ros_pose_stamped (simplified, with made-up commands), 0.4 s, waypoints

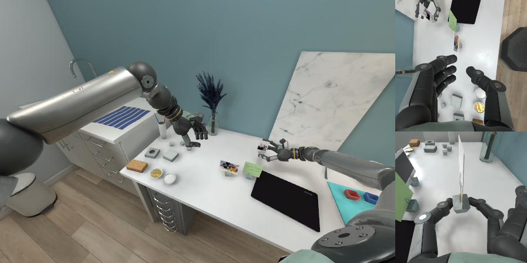R 539 -610 85, 71 59 -39, 67 -74 9, 23, tips 0 -22 144, 23 98 132, 0 19 146, -23 99 132. L 530 -196 312, -8 -55 -83, -67 65 -36, 18, tips 0 19 145, 23 -17 146, 0 -17 146, -23 -17 146. Camera 137 -36 652, 76 -30 -57, -36 -93 0
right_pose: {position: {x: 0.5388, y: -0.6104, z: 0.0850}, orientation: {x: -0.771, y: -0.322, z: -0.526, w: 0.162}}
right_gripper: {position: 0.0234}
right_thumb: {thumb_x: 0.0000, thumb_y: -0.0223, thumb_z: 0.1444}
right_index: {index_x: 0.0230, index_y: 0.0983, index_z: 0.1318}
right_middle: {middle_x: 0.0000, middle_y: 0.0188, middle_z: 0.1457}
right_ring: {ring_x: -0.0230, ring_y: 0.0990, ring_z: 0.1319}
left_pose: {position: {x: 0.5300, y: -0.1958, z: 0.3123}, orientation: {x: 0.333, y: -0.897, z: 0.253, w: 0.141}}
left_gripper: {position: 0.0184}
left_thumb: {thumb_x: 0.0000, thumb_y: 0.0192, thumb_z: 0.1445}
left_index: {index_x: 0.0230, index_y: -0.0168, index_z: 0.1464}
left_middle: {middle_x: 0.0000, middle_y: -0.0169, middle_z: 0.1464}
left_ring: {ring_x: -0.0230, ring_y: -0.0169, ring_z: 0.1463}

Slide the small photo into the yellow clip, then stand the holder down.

right_pose: {position: {x: 0.5394, y: -0.6143, z: 0.0330}, orientation: {x: -0.769, y: -0.328, z: -0.528, w: 0.151}}
right_gripper: {position: 0.0089}
right_thumb: {thumb_x: 0.0000, thumb_y: -0.0064, thumb_z: 0.1385}
right_index: {index_x: 0.0230, index_y: 0.0986, index_z: 0.1316}
right_middle: {middle_x: 0.0000, middle_y: -0.0033, middle_z: 0.1367}
right_ring: {ring_x: -0.0230, ring_y: 0.0989, ring_z: 0.1321}
left_pose: {position: {x: 0.5298, y: -0.1958, z: 0.3124}, orientation: {x: 0.331, y: -0.899, z: 0.248, w: 0.142}}
left_gripper: {position: 0.0182}
left_thumb: {thumb_x: 0.0000, thumb_y: 0.0189, thumb_z: 0.1444}
left_index: {index_x: 0.0230, index_y: -0.0165, index_z: 0.1462}
left_middle: {middle_x: 0.0000, middle_y: -0.0164, middle_z: 0.1464}
left_ring: {ring_x: -0.0230, ring_y: -0.0164, ring_z: 0.1463}
